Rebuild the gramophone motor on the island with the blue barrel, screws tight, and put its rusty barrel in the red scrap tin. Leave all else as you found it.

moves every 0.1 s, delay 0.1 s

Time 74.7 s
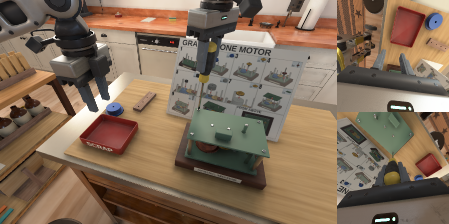C541 R526547341500600500438500422029e562505280 L459563325500600500530500596039e395527297 E518541

R501503501499439500500
R501503501499439500500
R501503501500438500500e501502501
R500503501500438500500
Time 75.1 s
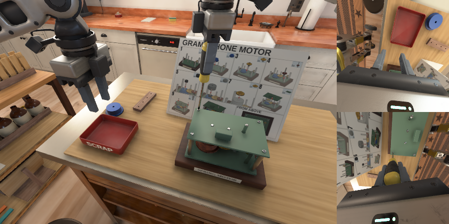C541 R526547342500600500522500403029e561506280 L459563325500600500530500596039e395527297 E518541

R500503501500439500500
R500503501499439500500
R500503501499439500500
R500503500500439500500
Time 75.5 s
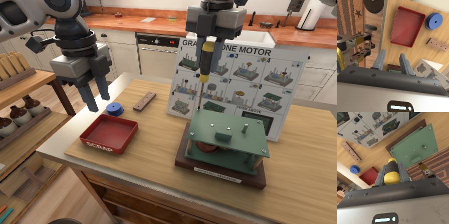C541 R526547342500600500590500457029e561508281 L459563325500600500530500596039e395527297 E518541

R499503500500443500500
R500503501499463500500
hold
R500503500
